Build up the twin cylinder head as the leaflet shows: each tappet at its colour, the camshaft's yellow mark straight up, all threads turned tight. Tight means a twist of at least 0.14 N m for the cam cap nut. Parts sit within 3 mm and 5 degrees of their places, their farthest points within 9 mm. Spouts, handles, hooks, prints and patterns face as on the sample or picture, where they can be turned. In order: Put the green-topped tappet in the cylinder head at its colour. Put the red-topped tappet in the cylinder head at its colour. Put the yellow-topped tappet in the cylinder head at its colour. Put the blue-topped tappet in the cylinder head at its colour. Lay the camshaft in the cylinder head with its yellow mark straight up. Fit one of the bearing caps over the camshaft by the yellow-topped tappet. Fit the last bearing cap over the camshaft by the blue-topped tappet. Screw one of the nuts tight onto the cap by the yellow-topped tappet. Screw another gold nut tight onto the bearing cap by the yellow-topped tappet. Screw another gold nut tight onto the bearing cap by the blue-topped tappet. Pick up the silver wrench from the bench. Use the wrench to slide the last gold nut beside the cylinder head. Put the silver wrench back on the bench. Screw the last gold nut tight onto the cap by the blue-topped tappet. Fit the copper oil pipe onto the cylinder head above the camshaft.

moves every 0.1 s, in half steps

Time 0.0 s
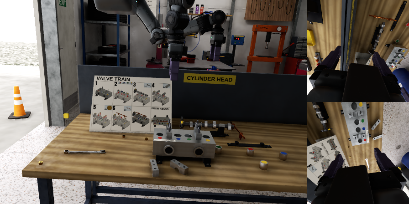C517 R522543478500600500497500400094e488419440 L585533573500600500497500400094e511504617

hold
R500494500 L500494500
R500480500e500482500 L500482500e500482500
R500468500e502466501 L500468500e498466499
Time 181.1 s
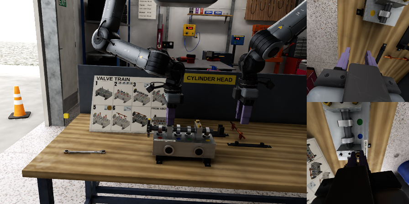C517 R520589469500600500500500400012e451512504 L587578456499600500504500600046e646460454

R502502500500608500500
R502502500500608500500
R502502500500608500500
R500502500500608500500
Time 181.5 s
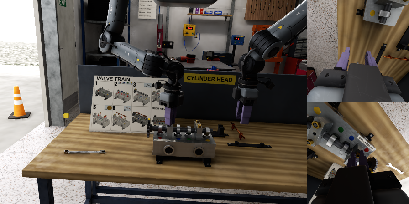C517 R520589469500600500427500431012e455514518 L587578456499600500504500600046e646460454

R500502500500608500500
R500502500500608500500
R500502500500608500500
R500502498500608500500
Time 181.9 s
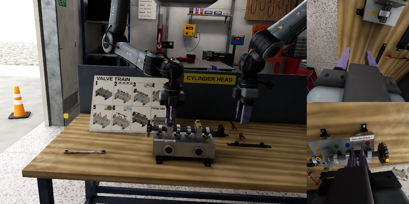C517 R521589469500600500400500506012e456514527 L588578456500600500504500600046e646460454

R500502498500608498500
R500502500500608498500
R500502500500608500500
R500502500500608500500
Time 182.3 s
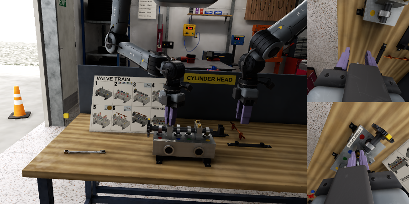C517 R521589469500600500436500577012e458514531 L588578456500600500504500600046e646460454

R500500500500608500500
R498500500500608500500
R498500500500600500500
R498500500500562500500e508500504
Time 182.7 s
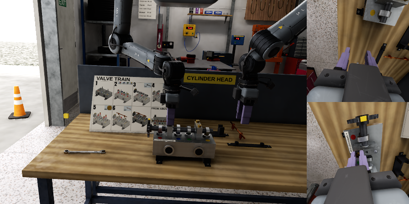C517 R521589469500600500501500600012e462514534 L588578456500600500504500600046e646460454

hold
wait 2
R498500500500500500510
hold
hold
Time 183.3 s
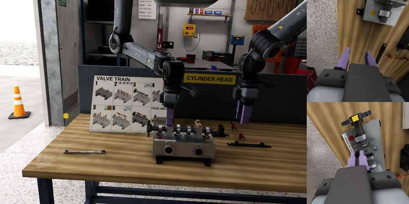C517 R521589469500600500519500598012e462514534 L588578456500600500504500600046e646460454

hold
hold
hold
R502500500500476500500
